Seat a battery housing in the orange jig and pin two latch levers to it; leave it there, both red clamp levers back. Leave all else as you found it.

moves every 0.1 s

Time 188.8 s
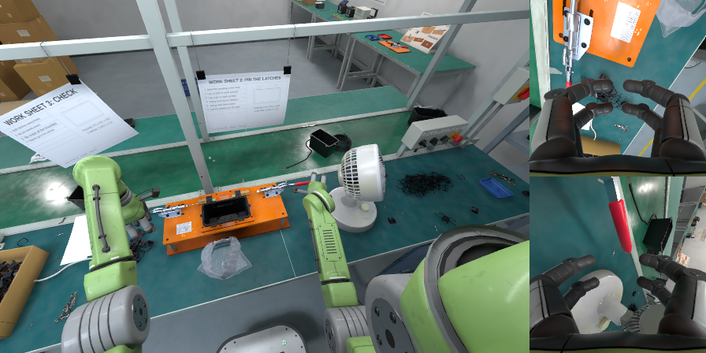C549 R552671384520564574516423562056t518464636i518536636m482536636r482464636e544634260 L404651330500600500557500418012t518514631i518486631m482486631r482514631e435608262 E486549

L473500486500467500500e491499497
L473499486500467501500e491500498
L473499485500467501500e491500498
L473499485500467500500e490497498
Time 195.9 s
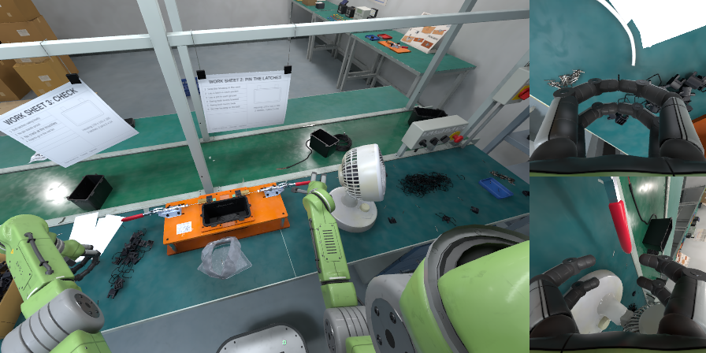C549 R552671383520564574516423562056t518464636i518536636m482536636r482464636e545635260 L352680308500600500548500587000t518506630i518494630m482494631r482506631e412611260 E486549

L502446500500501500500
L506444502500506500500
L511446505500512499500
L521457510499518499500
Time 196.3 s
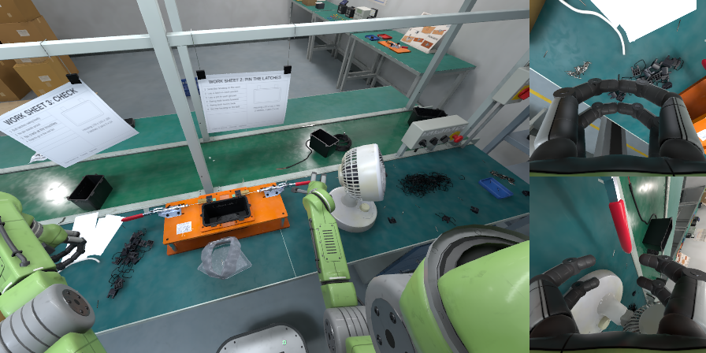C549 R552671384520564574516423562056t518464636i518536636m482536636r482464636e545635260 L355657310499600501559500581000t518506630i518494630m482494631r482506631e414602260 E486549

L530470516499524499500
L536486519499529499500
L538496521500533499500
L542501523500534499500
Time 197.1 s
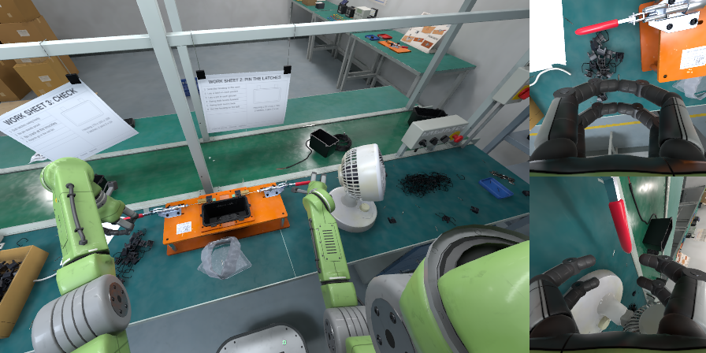C549 R552671383520564574516423562056t518464636i518536636m482536636r482464636e544635260 L388653329499600500600501505000t518506630i518494630m482494631r482506631e429602264 E486549

L547502526500534499500
L547502526500534499500
L546502526500534499500
L545502526501534499500
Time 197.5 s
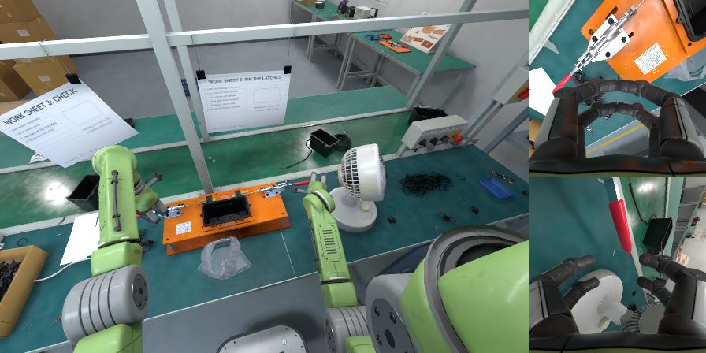C549 R552671383520564574516423562056t518464636i518536636m482536636r482464636e544635260 L411654342500600499586500449000t518506630i518494630m482494631r482506631e435603269 E486549

L543503526501534499500
L541505527501533500500
L539508530501532500500
L536513533500532499500
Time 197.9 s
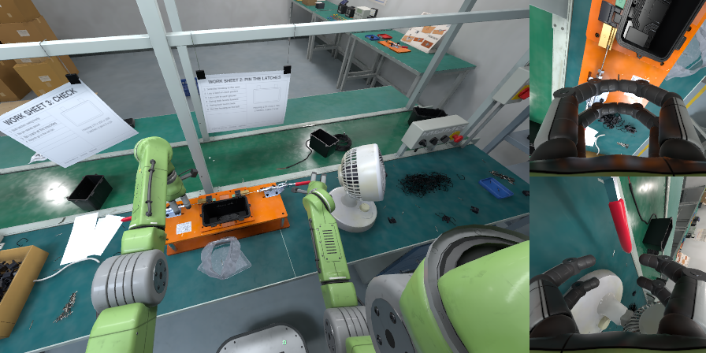C549 R552671383520564574516423562056t518464636i518536636m482536636r482464636e544635260 L426657353499600500556500417000t518506630i518494630m482494631r482506631e440604278 E486549

L530517533500531499500
L519523525501521500500
L509525514502510500500
L503517505
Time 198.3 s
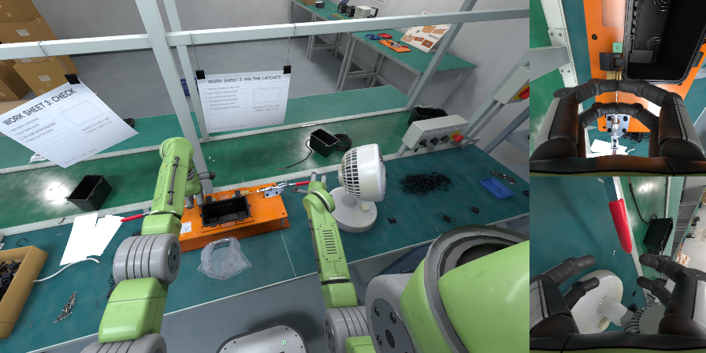C549 R552671383520564574516423562056t518464636i518536636m482536636r482464636e544635259 L436667364500600499525499403000t518506630i518494630m482494631r482506631e443606287 E486549

hold
hold
hold
hold
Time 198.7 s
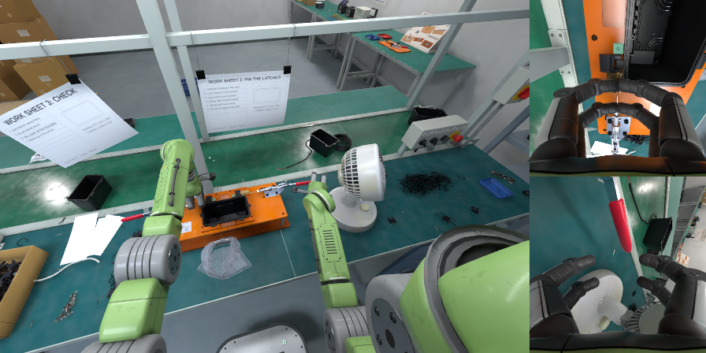C549 R552671383520564574516423562056t518464636i518536636m482536636r482464636e544635260 L436668365500600500526500403000t518506630i518494630m482494631r482506631e444607288 E486549

hold
L499500499
hold
L499499498
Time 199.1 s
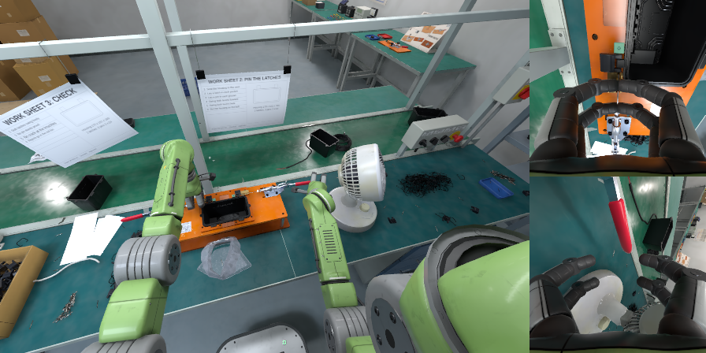C549 R552671383520564574516423562056t518464636i518536636m482536636r482464636e544635260 L436668365500600500526500403000t518506630i518494630m482494631r482506631e443607287 E486549

hold
hold
hold
L499501500500502500500
L499503500500504500500
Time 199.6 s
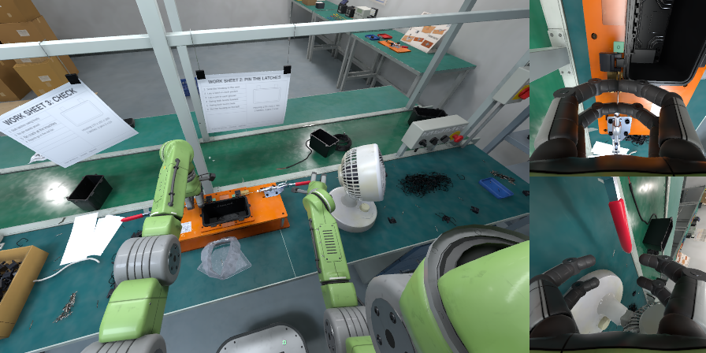C549 R552671383520564574516423562056t518464636i518536636m482536636r482464636e544635260 L435668365500600500524500403000t518506630i518494630m482494631r482506631e443607287 E486549

L499504499
L499504499
hold
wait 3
L501499498
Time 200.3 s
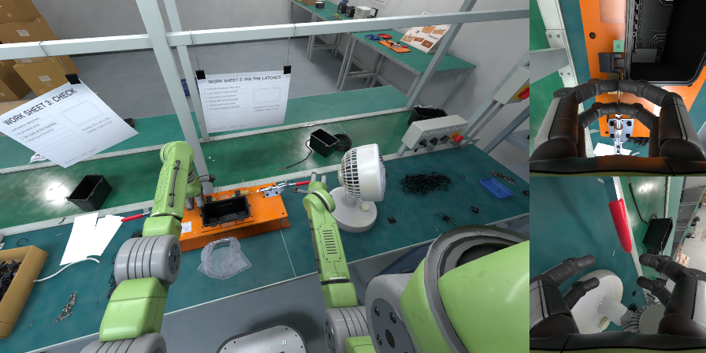C549 R552671383520564574516423562056t518464636i518536636m482536636r482464636e544635260 L435670365500600500523500403000t518506630i518494630m482494631r482506631e443608288 E486549

L501499497
hold
hold
hold
Lt500499499i500503498m500503498r500497498
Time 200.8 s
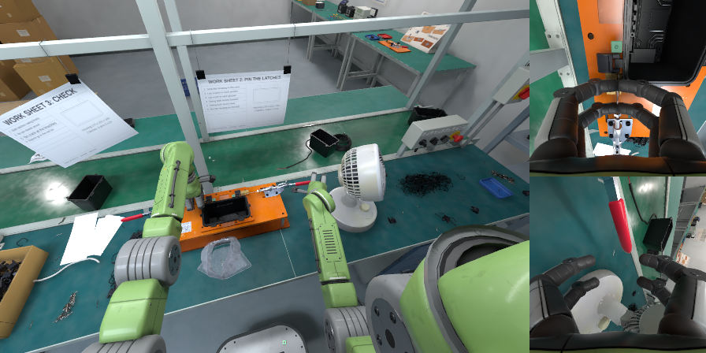C549 R552671383520564574516423562056t518464636i518536636m482536636r482464636e544635260 L435670364500600500523500403000t518506630i518494630m482494631r482506631e443608287 E486549

Lt500501500i500501500m500501500r500499500
Li500499500m500499500r500501500
Lt500502500i500498500m500498500r500502500
Lt500503500i500497500m500498500r500502500
